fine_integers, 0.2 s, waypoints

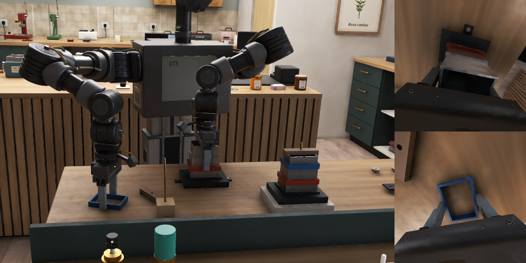R 477 -369 16, 0 0 -100, 86 -51 0, 70. L 395 -34 67, 0 -1 -100, -98 19 0, 75. Base. Camera 1691 -568 596, -89 35 -29, 35 93 4
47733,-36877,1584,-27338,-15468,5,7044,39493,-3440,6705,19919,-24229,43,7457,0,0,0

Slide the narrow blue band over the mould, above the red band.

47660,-36837,1656,-27338,-15468,1,5837,39501,-3459,6690,19913,-24227,49,8657,12,0,1
